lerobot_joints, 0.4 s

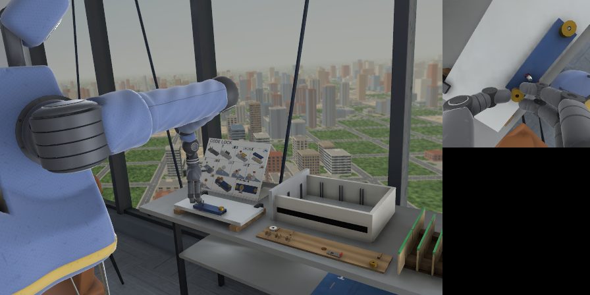R joints 94 -12 -115 70 -68 11 -49, 758 285 74, 2 -2 -100, -74 -67 0, 12, tips 0 -20 158, 15 15 160, -15 15 160. Torso joints 741. Base. Camera -163 -959 684, 64 73 -23, 74 -67 -8
{"j1.pos": 94.0, "j2.pos": -11.7, "j3.pos": -114.9, "j4.pos": 70.4, "j5.pos": -67.8, "j6.pos": 10.6, "j7.pos": -48.5, "grip.pos": 8, "thumb_x.pos": 0.0, "thumb_y.pos": -19.6, "thumb_z.pos": 158.3, "index_x.pos": 15.2, "index_y.pos": 15.0, "index_z.pos": 160.4, "middle_x.pos": -15.2, "middle_y.pos": 15.2, "middle_z.pos": 160.1, "t1.pos": 741.3, "forward.pos": 0.0, "left.pos": 0.0, "turn_left.pos": 0.0}

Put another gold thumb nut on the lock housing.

{"j1.pos": 93.4, "j2.pos": -11.6, "j3.pos": -115.2, "j4.pos": 70.3, "j5.pos": -67.2, "j6.pos": 9.8, "j7.pos": -48.5, "grip.pos": 0, "thumb_x.pos": 0.0, "thumb_y.pos": -15.8, "thumb_z.pos": 156.9, "index_x.pos": 15.2, "index_y.pos": 11.2, "index_z.pos": 158.6, "middle_x.pos": -15.2, "middle_y.pos": 11.0, "middle_z.pos": 158.4, "t1.pos": 741.3, "forward.pos": 0.0, "left.pos": 0.0, "turn_left.pos": 0.0}
